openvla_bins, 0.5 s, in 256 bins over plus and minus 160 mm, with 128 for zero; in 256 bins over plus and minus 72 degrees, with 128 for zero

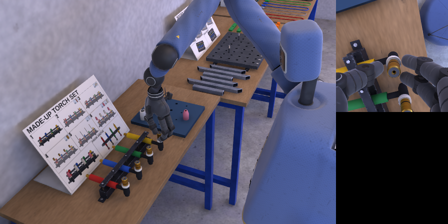R -36 85 1454, 6 81 58, 70 38 -61, 27, tips 0 -25 176, 15 24 178, -15 24 178. Base. Camera 998, -5 -81 -58

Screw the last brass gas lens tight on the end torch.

127 129 126 124 54 75 45 128 128 128 128 128 128 128 128 128 128 128 128
